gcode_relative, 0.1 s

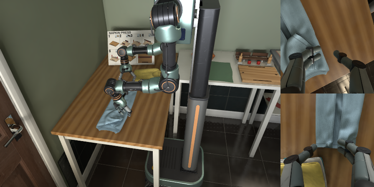R 379 -140 863, -13 23 -96, 99 11 -11, 54, tips 0 -36 145, 12 35 146, -12 35 147. L 309 175 858, -21 -18 -96, -88 46 11, 32, tips 0 25 145, 12 -24 146, -12 -24 146. Base. Camera -28 1102 1740, 20 -77 -60, -98 -21 -5

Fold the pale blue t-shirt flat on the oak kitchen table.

T1 G91 G1 X0.0 Y-1.1 Z1.5 A0.1 B-0.2 C1.0 S65.1
T1 M100 (thumb) 0.0 -6.4 0.0
T1 M100 (index) 0.0 6.4 0.0
T1 M100 (middle) 0.0 6.3 0.0
T2 G91 G1 X1.1 Y0.2 Z0.1 A0.1 B-0.2 C-0.2 S33.9
T2 M100 (thumb) 0.0 0.9 0.3
T2 M100 (index) 0.0 -0.9 0.1
